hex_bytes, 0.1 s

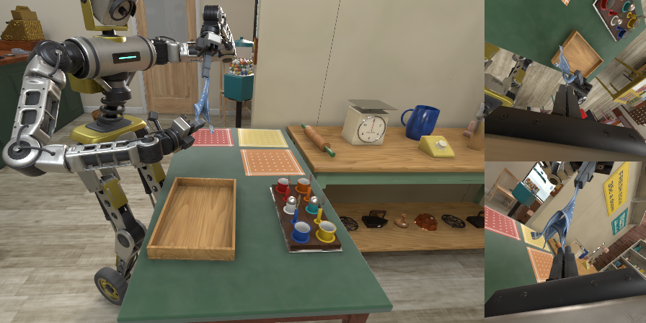R -124 295 820, 54 -9 84, 40 -85 -35, 2. L -121 161 954, -8 87 -48, 45 -40 -80, 2. Base. Camera 543, 2 46 89, 100 -4 0

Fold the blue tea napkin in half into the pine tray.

7F68037DF822807808FFF8037FA8027EE7F2821FFF800800800
